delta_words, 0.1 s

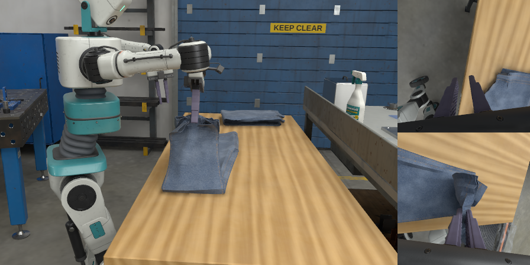R -11 294 1273, -4 92 -40, -8 -40 -91, 9. L -175 335 1880, 14 99 3, 96 -14 24, 25. Base. Camera 517, 0 26 97, 100 -1 0

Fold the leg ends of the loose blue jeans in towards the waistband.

R right 2 down 17 away 31 tipnear 5 ccw 1 close 2 L right 0 tipaway 0 B500500500
